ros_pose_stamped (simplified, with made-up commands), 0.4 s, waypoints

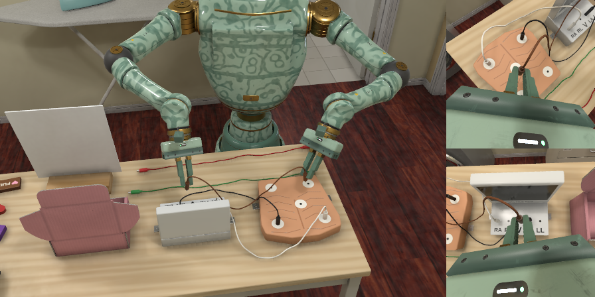R 655 -170 147, 58 16 -80, 38 -92 9, 11. L 589 178 134, 50 -38 -78, -65 -76 -4, 12. Base. Camera 1572 27 1080, -75 -7 -66, -8 100 -2
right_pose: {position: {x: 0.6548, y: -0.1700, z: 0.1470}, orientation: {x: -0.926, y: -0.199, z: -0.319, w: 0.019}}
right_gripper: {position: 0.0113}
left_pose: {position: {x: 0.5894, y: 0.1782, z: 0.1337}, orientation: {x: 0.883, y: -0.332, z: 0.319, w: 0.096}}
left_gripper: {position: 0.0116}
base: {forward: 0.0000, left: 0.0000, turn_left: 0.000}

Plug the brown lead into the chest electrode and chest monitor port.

right_pose: {position: {x: 0.6624, y: -0.1563, z: 0.0901}, orientation: {x: -0.917, y: -0.136, z: -0.370, w: 0.052}}
right_gripper: {position: 0.0000}
left_pose: {position: {x: 0.6139, y: 0.1730, z: 0.0870}, orientation: {x: 0.869, y: -0.295, z: 0.374, w: 0.130}}
left_gripper: {position: 0.0000}
base: {forward: -0.0001, left: 0.0001, turn_left: 0.000}
